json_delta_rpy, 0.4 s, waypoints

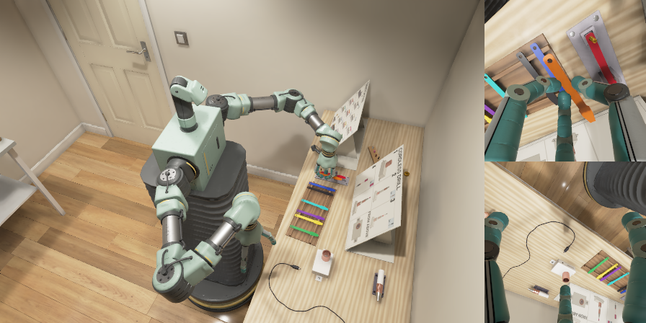R 343 -302 1067, 0 0 -100, 0 100 0, 142, tips 0 -82 147, 71 41 147, -71 41 147. L 538 247 878, 0 0 -100, 12 99 0, 13, tips 0 18 147, 12 -7 146, -9 -7 147. Base. Camera 560 -822 2101, -26 63 -73, 95 30 -8

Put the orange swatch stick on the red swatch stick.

{"right": {"position": {"x": 0.0, "y": 0.2, "z": 0.0}, "rotation": {"roll": -0.1, "pitch": 0.0, "yaw": 0.0}}, "left": {"position": {"x": 17.4, "y": 53.2, "z": -16.3}, "rotation": {"roll": 0.0, "pitch": 0.0, "yaw": 1.6}, "grip": 0.00, "thumb": {"thumb_x": 0.0, "thumb_y": -4.7, "thumb_z": -2.2}, "index": {"index_x": -0.9, "index_y": 1.9, "index_z": -0.8}, "middle": {"middle_x": 1.0, "middle_y": 4.0, "middle_z": -2.0}}, "base": {"forward": -0.1, "left": 0.0, "turn_left": 0.0}}
